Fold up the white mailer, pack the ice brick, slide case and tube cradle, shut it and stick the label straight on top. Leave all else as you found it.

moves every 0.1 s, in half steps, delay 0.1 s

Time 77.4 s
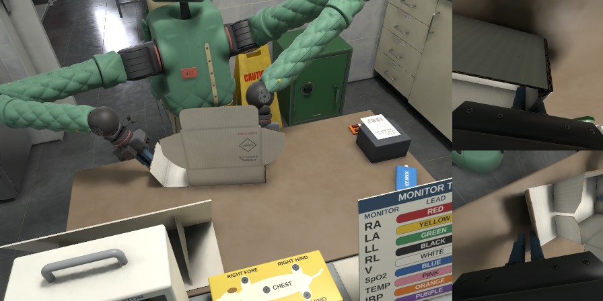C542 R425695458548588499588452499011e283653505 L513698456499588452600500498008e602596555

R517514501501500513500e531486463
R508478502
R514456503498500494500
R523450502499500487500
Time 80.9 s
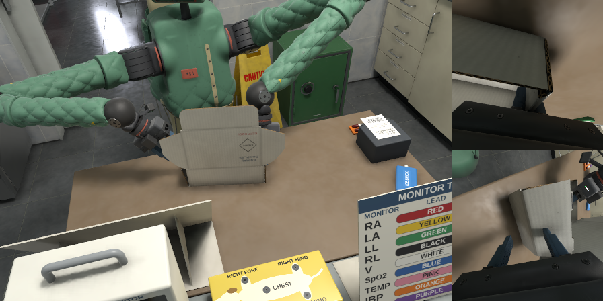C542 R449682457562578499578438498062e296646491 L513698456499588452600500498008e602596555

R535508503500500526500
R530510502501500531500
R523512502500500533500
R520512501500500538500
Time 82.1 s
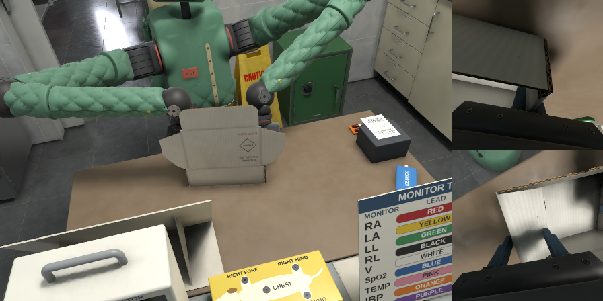C542 R460689457512599500599488498062e328626471 L513698456499588452600500498008e602595555

R482536502462502527500
R486538504452502521500e540470491
R492530503452502510500e527480494
R492522503454500503500e518488495 L501512502
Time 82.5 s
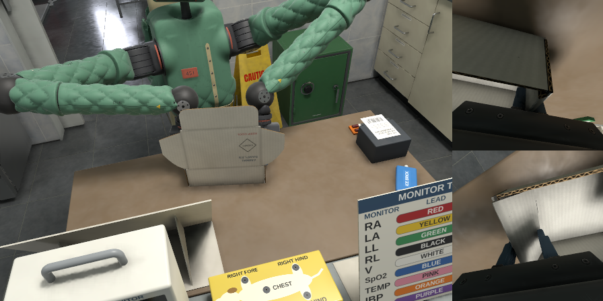C542 R457695457500598478600499499040e333621470 L513698456499587451600500498008e601595555

R492514503458500501500
R494506502474500500500
R497502502
hold
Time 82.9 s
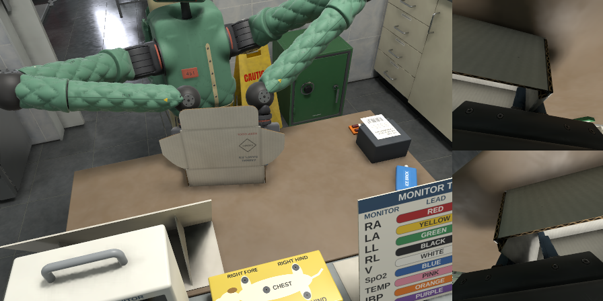C542 R456698457500588452600499499041e335619469 L513698456499587452600500498008e601595555

hold
R494500502499500503466
R489500502
R489500502
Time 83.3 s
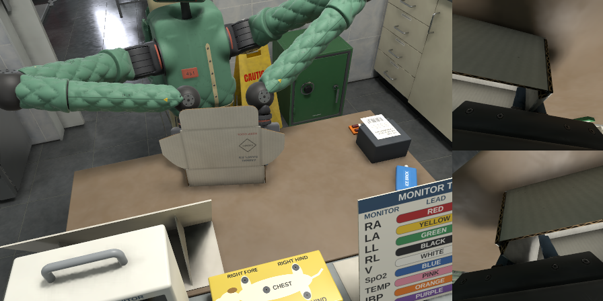C542 R456698457500587452600499499040e335619469 L513698456499587452600500498008e601595555

R492498503
R501498502
hold
hold
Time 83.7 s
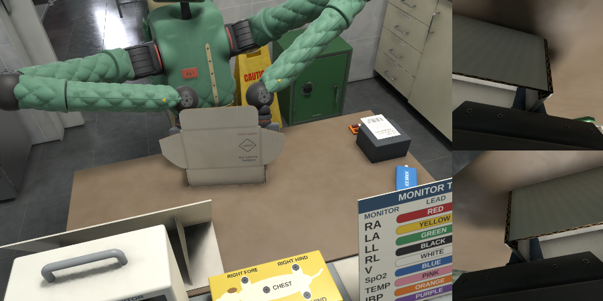C542 R454698457499587451600500498009e334620470 L513698456499587451600500498008e602596555

R501498502500500500496
hold
R501500502500500500509 L501512502501500502509
R503510501 L499516503
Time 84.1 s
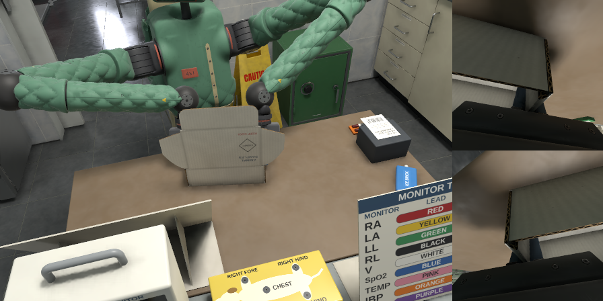C542 R454698457499587451600500498008e334620470 L513698456499587451600500498008e602596555

R503524501 L498524504
R501538502 L497532502
R501544502e510522486 L497538502498500501500e497522476
R502542499496498500509 L496540500496500500509e498522478
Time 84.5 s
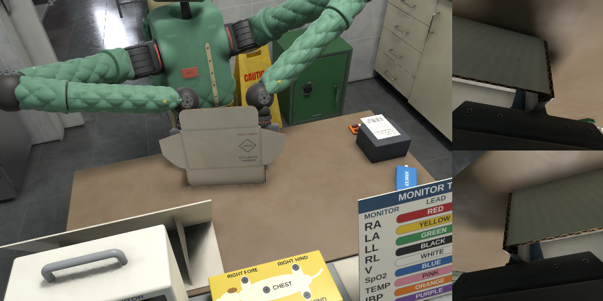C542 R454700458499588453600500498010e334621469 L513700456499588453600500498010e601596553

R502540496 L497540499e500524481
R501540494 Le508536483
R501540494 L498540497e517546482
Le517546482
